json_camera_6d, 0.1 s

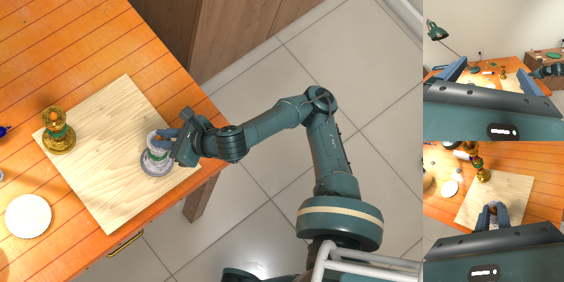R -118 -6 1613, -77 -5 64, 36 -86 37, 17. L -138 286 1158, -51 -80 31, 79 -31 53, 110. Base. Camera 1687, 12 -34 -93
{"right": {"position": [-0.118, -0.006, 1.613], "rotation": [-0.529, -0.514, -0.675, 0.364, -0.856, 0.367], "gripper": 0.017}, "left": {"position": [-0.138, 0.286, 1.158], "rotation": [0.328, -0.513, -0.793, 0.793, -0.306, 0.527], "gripper": 0.110}, "base": [0.000, 0.000, 0.000]}

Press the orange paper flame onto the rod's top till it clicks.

{"right": {"position": [-0.118, -0.005, 1.614], "rotation": [-0.526, -0.511, -0.681, 0.365, -0.858, 0.361], "gripper": 0.033}, "left": {"position": [-0.138, 0.287, 1.158], "rotation": [0.328, -0.513, -0.793, 0.793, -0.307, 0.527], "gripper": 0.110}, "base": [0.000, 0.000, 0.000]}
